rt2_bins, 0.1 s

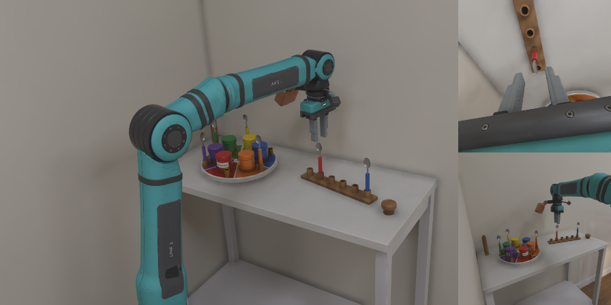R 434 -517 1025, 0 0 -100, -60 80 0, 32. Base. Camera -1040 -204 1690, 91 -2 -42, -7 -99 -11

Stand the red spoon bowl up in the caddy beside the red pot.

0 128 128 121 128 128 128 180 128 128 128
